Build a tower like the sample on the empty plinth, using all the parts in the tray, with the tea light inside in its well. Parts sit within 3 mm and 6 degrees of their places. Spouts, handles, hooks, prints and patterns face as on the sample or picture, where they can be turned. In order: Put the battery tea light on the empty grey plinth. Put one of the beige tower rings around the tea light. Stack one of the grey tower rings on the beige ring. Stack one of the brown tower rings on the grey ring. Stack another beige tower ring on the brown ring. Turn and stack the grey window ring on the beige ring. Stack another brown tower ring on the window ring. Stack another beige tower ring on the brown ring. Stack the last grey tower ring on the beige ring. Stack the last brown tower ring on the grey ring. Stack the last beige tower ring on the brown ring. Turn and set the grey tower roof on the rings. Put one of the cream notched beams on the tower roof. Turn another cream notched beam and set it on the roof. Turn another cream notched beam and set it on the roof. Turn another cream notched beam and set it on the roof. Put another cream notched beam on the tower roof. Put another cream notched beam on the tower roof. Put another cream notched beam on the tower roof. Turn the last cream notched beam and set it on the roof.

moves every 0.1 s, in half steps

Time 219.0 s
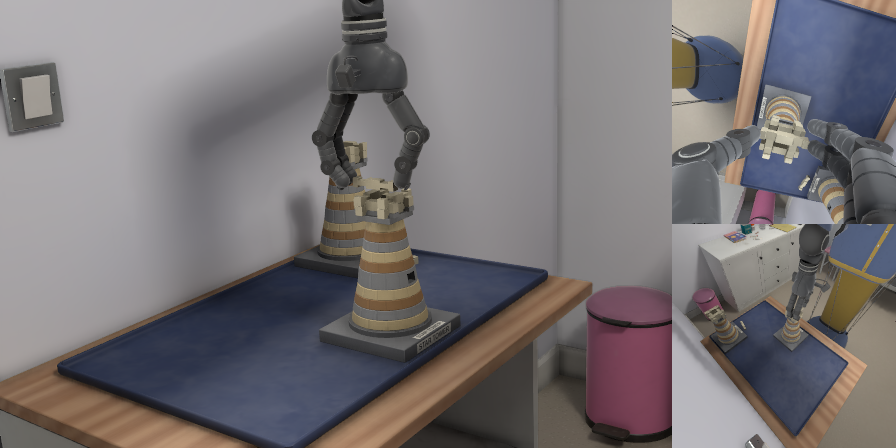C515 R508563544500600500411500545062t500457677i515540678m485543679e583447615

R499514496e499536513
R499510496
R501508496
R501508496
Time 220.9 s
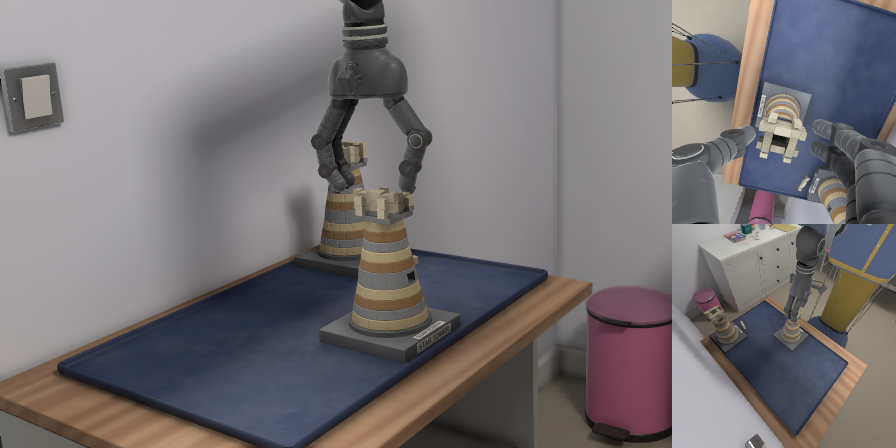C515 R509565547500600500410500544074t500451676i515547678m485547678e585446616

R513486552500486500500e544488518
R515496562500480500500e547502525
R515512568500474500500e546512528
R515526570502468500500e542520527
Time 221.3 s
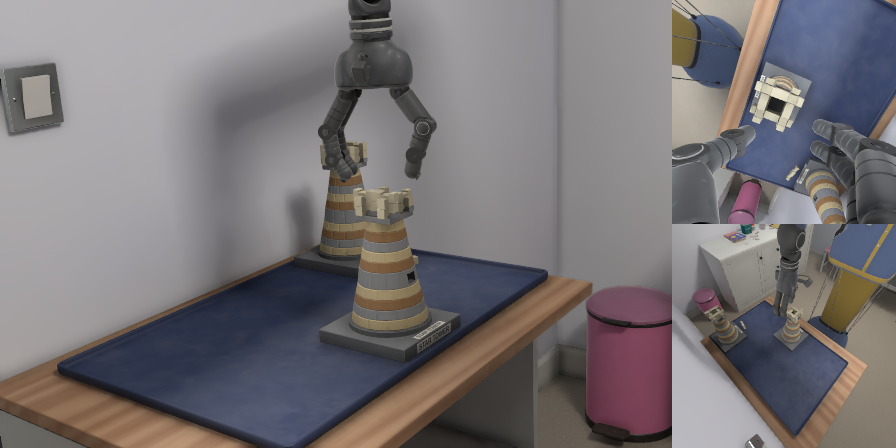C515 R511564558500600500406500533074t500451676i515547678m485548678e594444621

R515536568502466500500e537524524
R513540563500464500500e534524522
R513542561500464502500e532526521
R515544560502464501500e530524520
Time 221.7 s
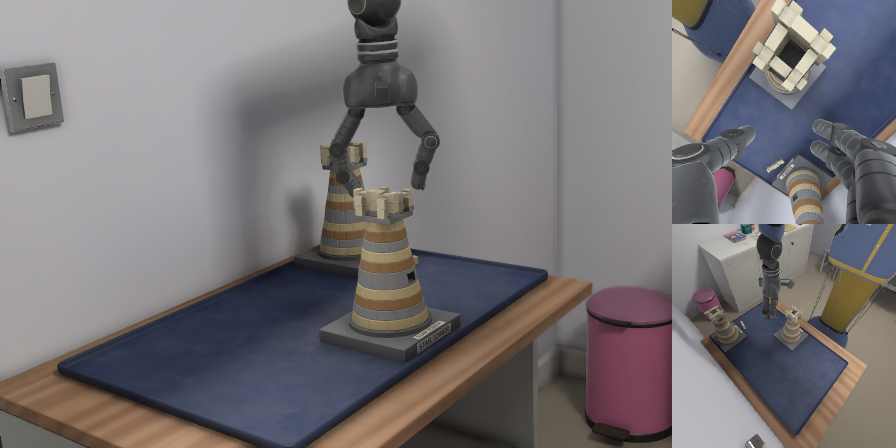C515 R514574576500600500400500503074t500451676i515547678m485548678e602449626

R515542560502464500500e527524518
R513542561500464500500
R513542561500464500500e530542521
R515542560500464502500e527542518
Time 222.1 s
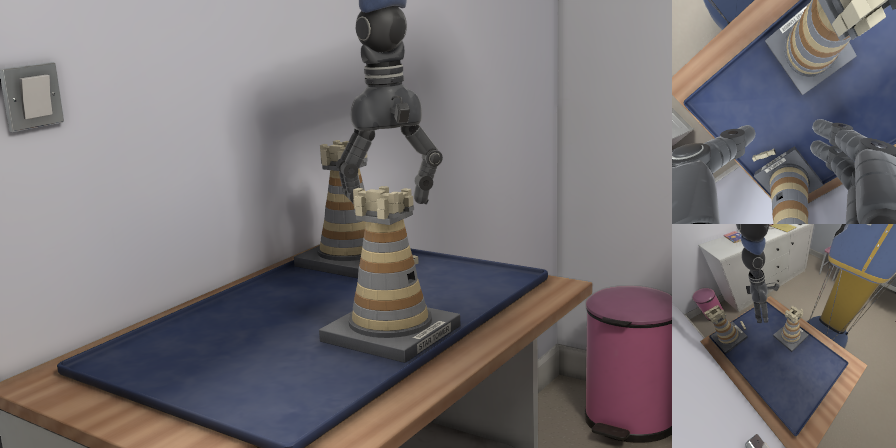C515 R517584590500600499403500475074t500451676i515547678m485548678e608456630

R515542560502464501500e524530515
R512542559502462501500e517524510
R515544560500464500500e515522509
R514544565500466500500e519520510
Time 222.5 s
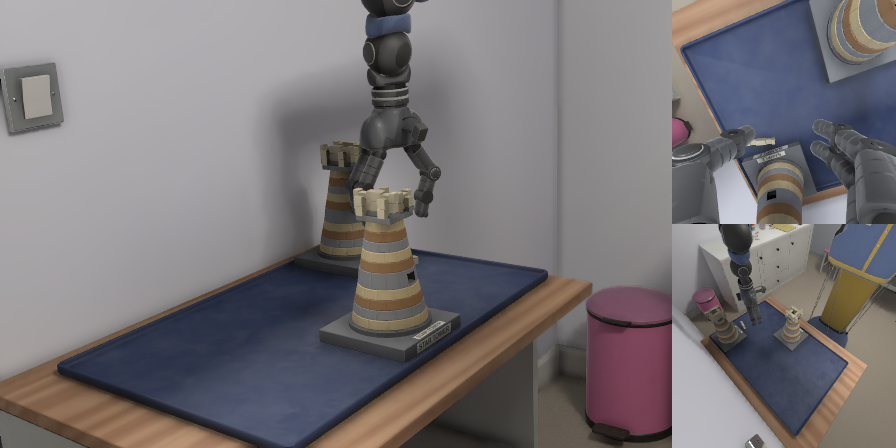C515 R520595605500600499414500449074t500451676i515547678m485548678e613461633

R514546565500468502500
R515550560502472501500e517540512
R512546550502478501500e513542511
R510538541502482500500
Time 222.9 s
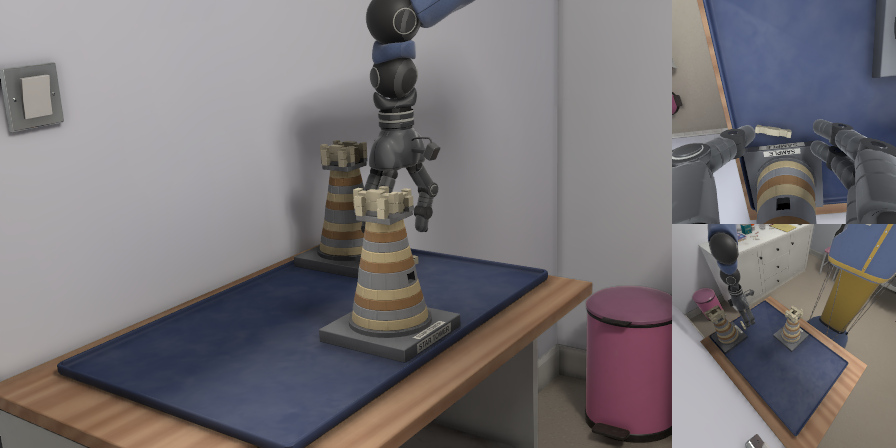C515 R522605617500600500426500433074t500451676i515547678m485548678e616467635

R505528530502488500500
R504520517
R504508507500498502500
hold
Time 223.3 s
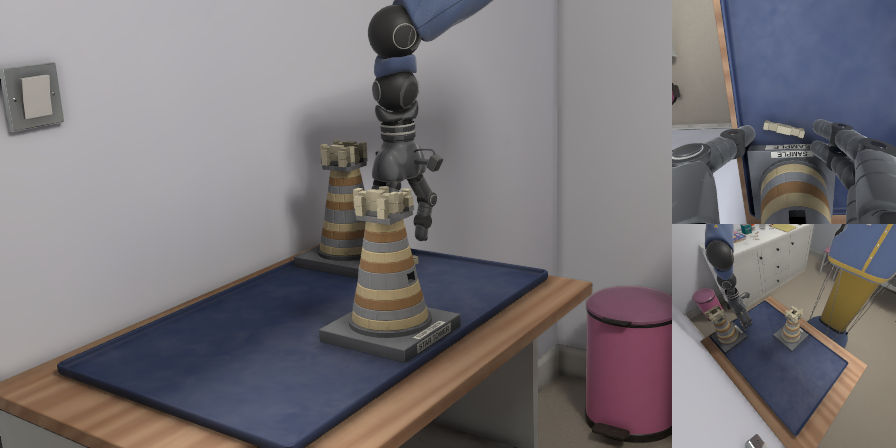C515 R523611624500600500432500427074t500451676i515547678m485548678e617470636

hold
hold
hold
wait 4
R500506498
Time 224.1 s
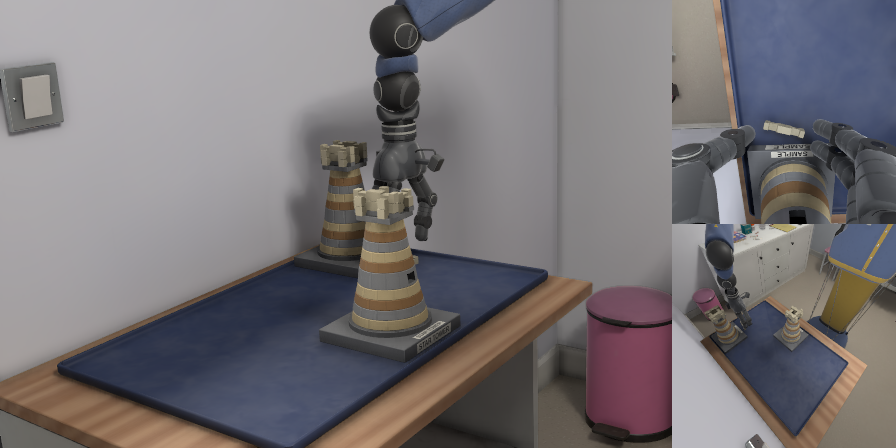C515 R523611624500600500432500427074t500451676i515547678m485548678e617470636

R500518498
R501526498e497532503
R501528498e499548504
R501524498e501540504
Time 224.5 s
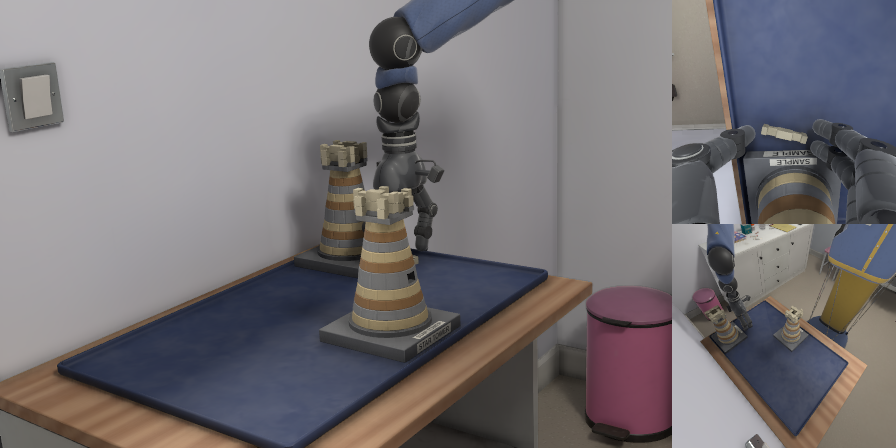C515 R523617624500600500432500427074t500451676i515547678m485548678e617476637

R501516498t500504500i500496500m500496500e496526501
R501506498t500505500i500495500m500495500
R500500498t500505500i500495500m500495500
Rt500501500i500499500m500499500
